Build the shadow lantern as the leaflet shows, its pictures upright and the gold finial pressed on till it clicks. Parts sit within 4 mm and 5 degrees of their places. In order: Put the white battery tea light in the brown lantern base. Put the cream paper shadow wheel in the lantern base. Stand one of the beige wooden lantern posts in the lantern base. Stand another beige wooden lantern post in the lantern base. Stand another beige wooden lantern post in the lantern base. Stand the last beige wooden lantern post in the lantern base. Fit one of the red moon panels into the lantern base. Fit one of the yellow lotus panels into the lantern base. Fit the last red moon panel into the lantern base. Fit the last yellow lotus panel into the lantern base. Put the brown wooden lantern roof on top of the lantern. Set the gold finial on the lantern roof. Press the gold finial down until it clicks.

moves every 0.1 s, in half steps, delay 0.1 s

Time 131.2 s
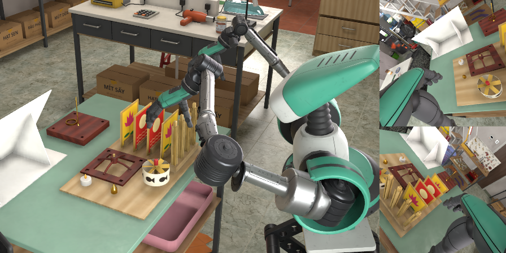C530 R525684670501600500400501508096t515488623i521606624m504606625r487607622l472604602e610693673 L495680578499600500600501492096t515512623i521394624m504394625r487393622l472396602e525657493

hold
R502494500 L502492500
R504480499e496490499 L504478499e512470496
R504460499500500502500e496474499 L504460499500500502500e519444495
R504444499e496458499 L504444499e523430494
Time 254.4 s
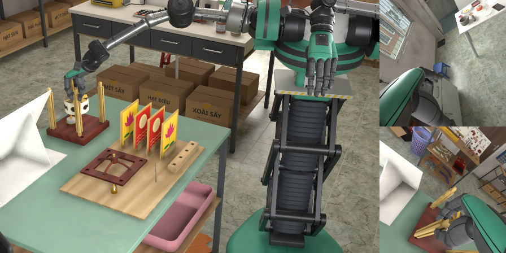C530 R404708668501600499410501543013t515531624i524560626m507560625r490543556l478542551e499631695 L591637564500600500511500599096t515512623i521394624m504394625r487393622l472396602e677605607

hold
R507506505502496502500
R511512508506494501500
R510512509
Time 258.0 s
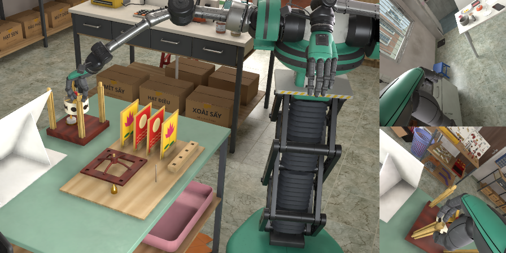C530 R406708669500600502409499541028t515525624i524569626m506568625r490540565l478539559e500630696 L591637564500600500511500599096t515512623i521394624m504394625r487393622l472396602e677605607

R544434499t500502500m500498500
R573466498i500499500
R595494497
R607514497500502498500
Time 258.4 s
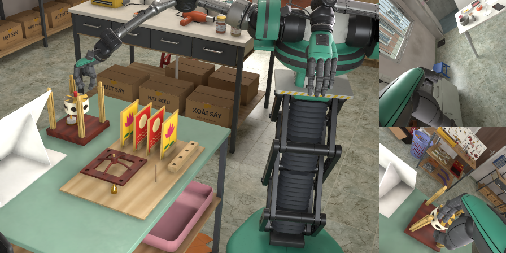C530 R417697669499600502409498540022t515528624i524565625m506566625r490540566l478539559e503620705 L591637564500600500511500599096t515512623i521394624m504394625r487393622l472396602e677605607

R609516496
R609516496498502498500
R609516496
R609518496
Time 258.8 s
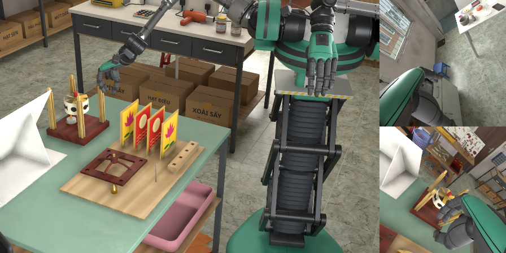C530 R438700668499600501409498542022t515528624i524565626m506566625r490540566l478539559e510610713 L591637564500600500511500599096t515512623i521394624m504394625r487393622l472396602e677605607

R609518496
R605522497499502496500
R595528497
R564540498
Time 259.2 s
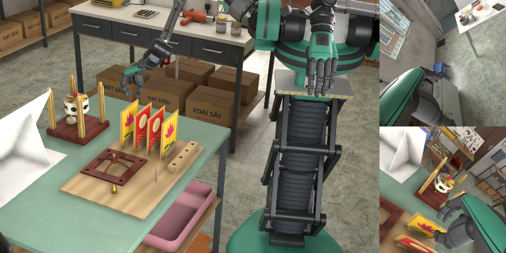C530 R460703667499600500409499542022t515528624i524565626m506566625r490540566l478539559e514605717 L591637564500600500511500599096t515512623i521394624m504394625r487393622l472396602e677605607

R528542499
R506530499
hold
hold
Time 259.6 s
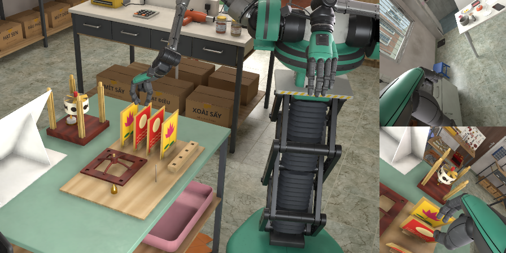C530 R466710666500600500409500543022t515528624i524565626m506566625r490540566l478539559e513606716 L591637564500600500511500599096t515512623i521394624m504394625r487393622l472396602e677605607

hold
hold
hold
R504516497498500500500
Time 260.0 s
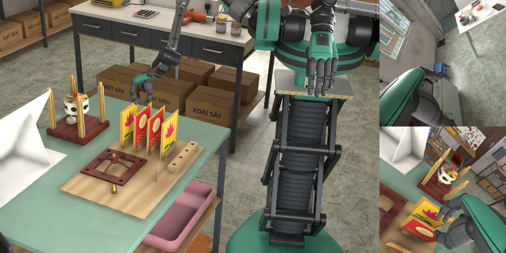C530 R466710666500600500409500542022t515528624i524565626m506566625r490540566l478539559e513606716 L591637564500600500511500599096t515512623i521394624m504394625r487393622l472396602e677605607

R505532495t500503500i500496500m500497500
R505542495t500502500i500498500m500499500
R502540498t500507499i499496499m500497499r500501498l501500498
R502534498t499503500i500498500m500497500r500501500l501500500
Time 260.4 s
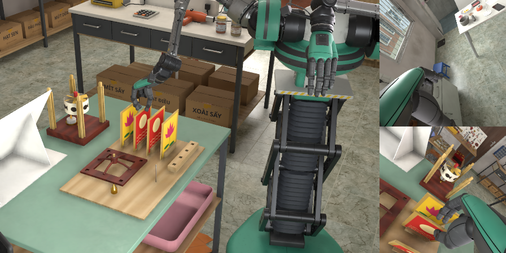C530 R466716666500600500409500543018t516530624i524563626m506564625r490540566l478539559e511608714 L591637564500600500511500599096t515512623i521394624m504394625r487393622l472396602e677605607

R502526500t500503499i500497499m500498499
Rt500500501i500499500m500499500r500500501
Rt500502500i500498500m500499500
R500500500t500506498i499497499m500497499r500500497l500500498
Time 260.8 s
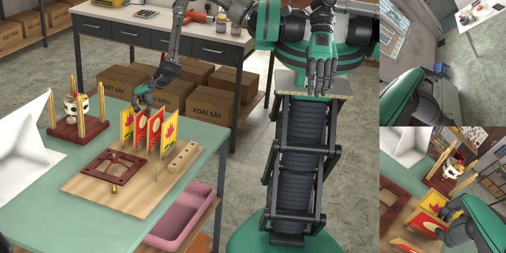C530 R467721665500600500409500542013t515533624i524560625m506561625r490541566l479539559e508611711 L591637564500600500511500599096t515512623i521394624m504394625r487393622l472396602e677605607

Rt500503500i500496500m500496500r500499500l500499500
Rt500503500i500496500m500496500r500500501l500500501
R500498500m500497501
Rt500503500i500496500m500496500
